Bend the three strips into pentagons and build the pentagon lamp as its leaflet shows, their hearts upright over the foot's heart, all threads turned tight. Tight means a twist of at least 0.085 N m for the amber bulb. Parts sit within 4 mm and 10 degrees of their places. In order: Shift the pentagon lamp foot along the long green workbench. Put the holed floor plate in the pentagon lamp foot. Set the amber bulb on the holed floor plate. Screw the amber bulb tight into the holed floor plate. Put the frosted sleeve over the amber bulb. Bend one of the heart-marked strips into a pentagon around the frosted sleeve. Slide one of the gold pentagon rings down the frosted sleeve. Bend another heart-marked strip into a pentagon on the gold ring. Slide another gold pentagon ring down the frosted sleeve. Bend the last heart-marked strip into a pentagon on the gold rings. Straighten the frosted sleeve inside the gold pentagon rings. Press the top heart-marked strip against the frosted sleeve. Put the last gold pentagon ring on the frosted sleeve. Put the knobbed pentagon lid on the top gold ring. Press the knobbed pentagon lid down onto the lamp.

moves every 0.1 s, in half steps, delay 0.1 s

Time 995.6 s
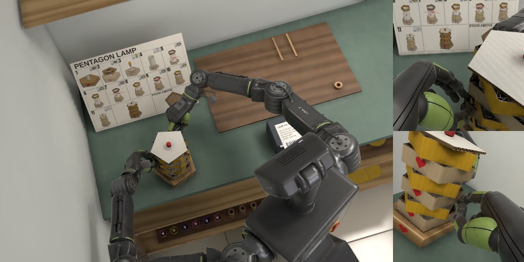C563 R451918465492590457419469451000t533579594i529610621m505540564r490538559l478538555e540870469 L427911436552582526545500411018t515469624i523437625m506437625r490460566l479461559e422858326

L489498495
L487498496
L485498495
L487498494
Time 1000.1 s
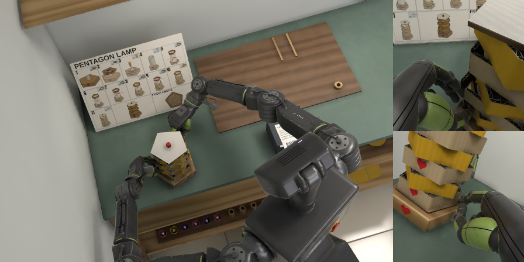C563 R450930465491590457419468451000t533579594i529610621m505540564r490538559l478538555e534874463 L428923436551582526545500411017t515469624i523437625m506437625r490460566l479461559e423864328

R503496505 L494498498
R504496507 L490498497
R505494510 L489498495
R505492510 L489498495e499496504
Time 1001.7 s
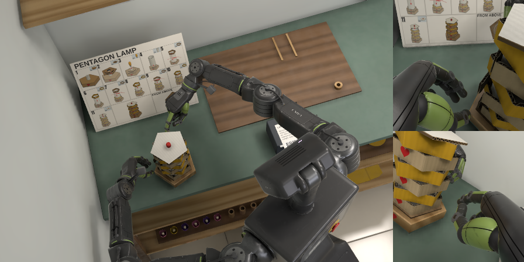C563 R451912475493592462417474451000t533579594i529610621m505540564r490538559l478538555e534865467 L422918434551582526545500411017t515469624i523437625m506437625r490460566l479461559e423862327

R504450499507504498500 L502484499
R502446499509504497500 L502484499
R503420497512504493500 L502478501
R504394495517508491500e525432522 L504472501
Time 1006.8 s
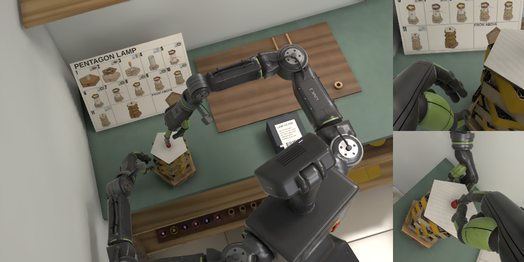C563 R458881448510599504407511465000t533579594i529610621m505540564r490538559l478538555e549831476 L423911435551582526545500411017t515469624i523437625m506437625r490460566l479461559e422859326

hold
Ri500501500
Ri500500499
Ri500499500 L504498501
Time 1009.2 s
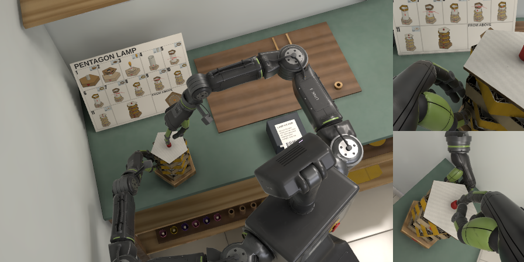C563 R458881448510599504407511465000t533579594i529609621m505540564r490538559l478538555e549831476 L429911436551582526545500411018t515469624i523437625m506437625r490460566l479461559e422858327

hold
L502498499
hold
Ri500500501 L503498497
L504498495
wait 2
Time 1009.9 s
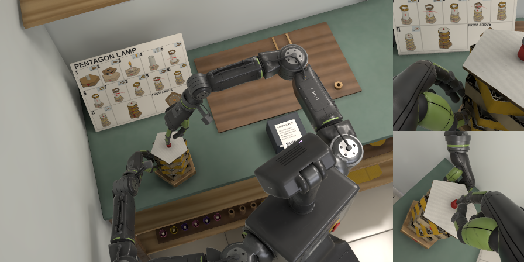C563 R458881448510599504407510465000t533579594i529610622m505540564r490538559l478538555e549831476 L429911436551582526545500411018t515469624i523436626m506437625r490460566l479461559e422858326

Ri499499500 L500498500i500502500
L498498499
R502500499 L496498501
Ri500501499 L494498500
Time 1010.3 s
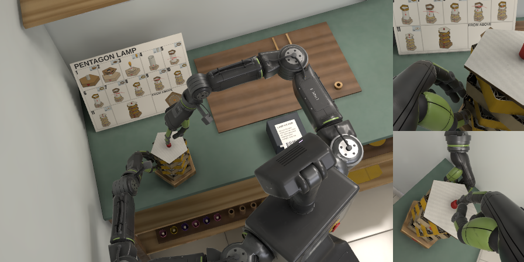C563 R458881448510599504407511464000t533579594i529610622m505540564r490538559l478538555e549831476 L428911436551582526545500411017t515469624i523438626m506437625r490460566l479461559e422858326

L492498500i500499500
L488498497i500499500
L485496495
Ri500499500 L483496495
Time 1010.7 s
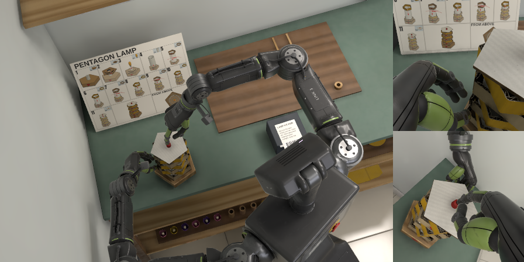C563 R458881448510599504407511465000t533579594i529611621m505540564r490538559l478538555e548831476 L425911435551582526545500411017t515469624i523437626m506437625r490460566l479461559e422859326

L485498495
Ri500499501 L489498495
Ri500498501 L495498496
R504500501
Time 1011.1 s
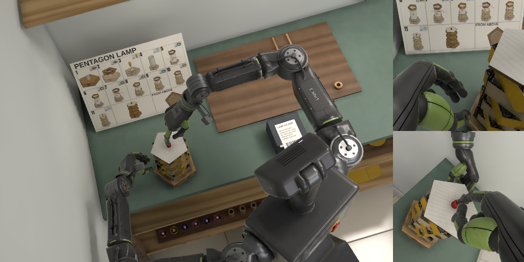C563 R458881447510599504407511465000t533579594i529610621m505540564r490538559l478538555e548831476 L422911434551582526545500411017t515469624i523437626m506437625r490460566l479461559e422859326

Ri500499501 L502498501
hold
hold
Ri499500500
hold
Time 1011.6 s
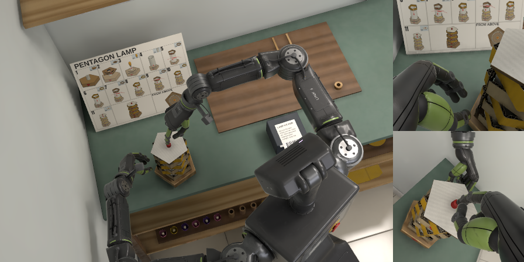C563 R458881448510599504407511464000t533579594i528610621m505540564r490538559l478538555e549831476 L422911434551582526545500411017t515469624i523437626m506437625r490460566l479461559e422859326

R502500499
hold
Ri500499500
hold
R502498501i501499500
hold
R504496499
R504496499
hold
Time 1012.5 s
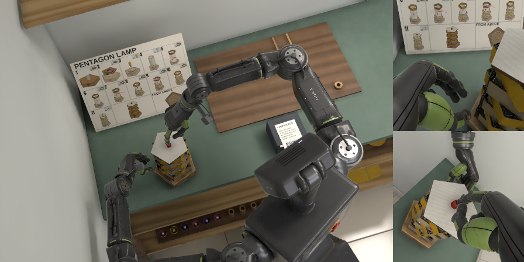C563 R458880448510599504407511465000t533579594i529610621m505540564r490538559l478538555e549830476 L422911434551582526545500411017t515469624i523437626m506437625r490460566l479461559e422859326

R502494501
R502490499
R502486499
R504482499
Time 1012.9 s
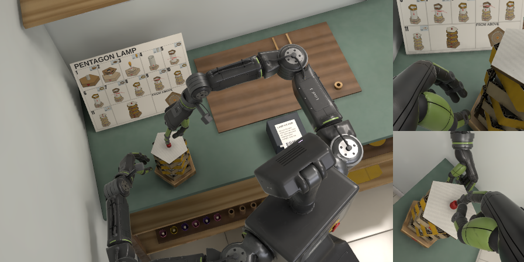C563 R458879447510599504407511464000t533579594i529609621m505540564r490538559l478538555e548830476 L422911434551582526545500411017t515469624i523437626m506437625r490460566l479461559e422859326

R504476501
R502470501
R502466501
R502478499
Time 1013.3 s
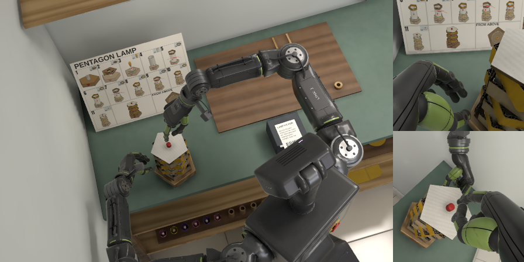C563 R458873448510599504407511465000t533579594i529609621m505540564r490538559l478538555e548827475 L422911434551582526545500411017t515469624i523437626m506437625r490460566l479461559e422859326

R502492499
hold
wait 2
R504498499
R527496502499496502500 L496484493t500512500i500488500m500488500
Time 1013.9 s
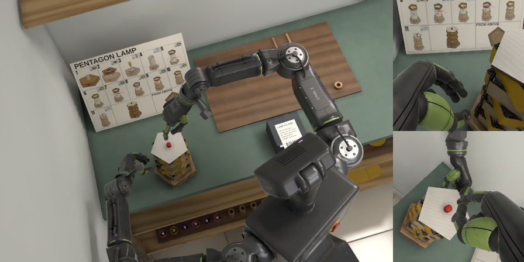C563 R458872448510599504407511464000t533579594i529609621m505540564r490538559l478538555e548827475 L422911434551582526545500411017t515469624i523437626m506437625r490460566l479461559e422859326

R565490507498486506500 L480462482t500514500i500486500m500486500
R597486510496478507500e589512530 L488438471
R612486510496474507500e602514528 L517420463e497460460
R616490509496472505500 L536410456e502456452
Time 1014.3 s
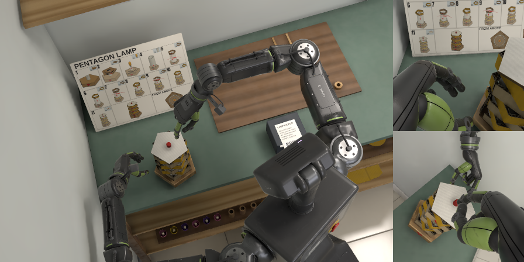C563 R473871449506600503412507454000t533579594i529609621m505540564r490538559l478538555e566829481 L419902430551582526545500411044t515482624i523424626m507424625r490460566l479461559e422854319

R618496510494472505500 L541410452e505460449
R608508509494474505500 L542416450500504500500e507464450
R595526509494476505500 L543420446497508503500
R567524505497482503500 L542420442495518509500
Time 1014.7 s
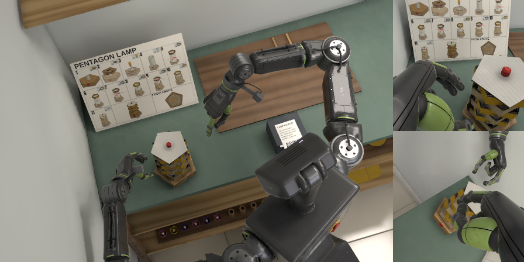C563 R496872451501600501422501437000t533579594i529609621m505540564r490538559l478538555e588837482 L428883419551583525544501410045t515483624i523423626m507423625r490460566l479461559e424846307

R530512503498490499500 L543426438494528515500
R508504500 L544432430492534519500
L544440423494536521500
R501498498 L545450417496536522500
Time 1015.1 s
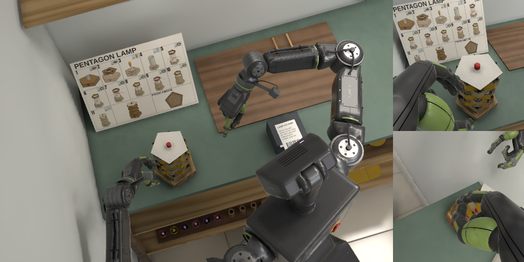C563 R503874452500600500426500432000t533579594i529609621m505540564r490538559l478538555e591839482 L437868404543589512525501403045t515483624i523423626m507423625r490460566l479461559e427842299

L545460411496536522500
L534472427497528518500
L517486465498514508500
L504496493
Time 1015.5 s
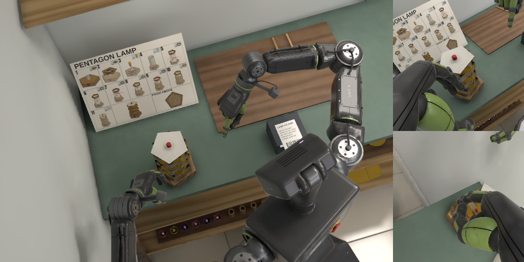C563 R503874451500600500426500432000t533579594i529609621m505540564r490538559l478538555e591838482 L444861388531595502504501400045t515483624i523423626m507423625r490460566l479461559e430841291

hold
hold
hold
hold
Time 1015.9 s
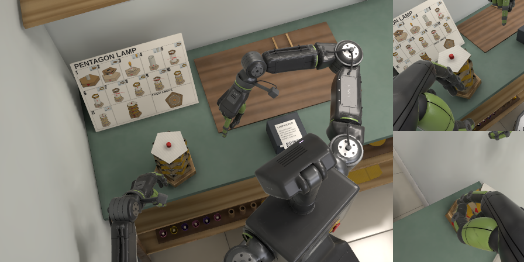C563 R502874452500600500426500432000t533579594i529609621m505540564r490538559l478538555e591838482 L444862388532595501503500400045t515483624i523423626m507423625r490460566l479461559e430841291

L503496497
hold
hold
hold
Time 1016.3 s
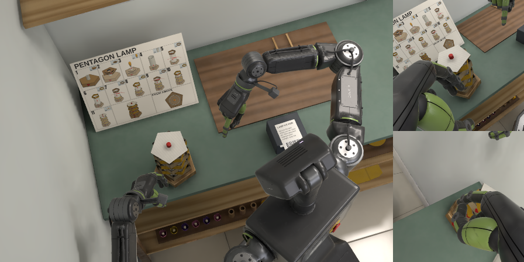C563 R502874452500600500426500432000t533579594i529609621m505540564r490538559l478538555e591838482 L444861387532595501503500400045t515483624i523423626m507423625r490460566l479461559e430841291

hold
hold
hold
hold
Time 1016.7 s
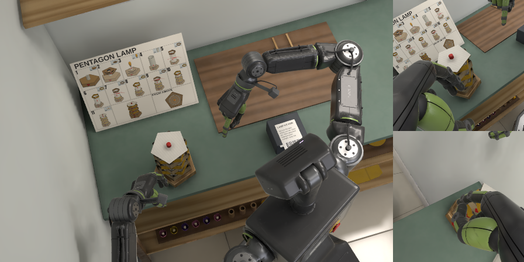C563 R502874452500600500426500432000t533579594i529609621m505540564r490538559l478538555e591838482 L444861387532595501503500400045t515483624i523423626m507423625r490460566l479461559e430841291

hold
hold
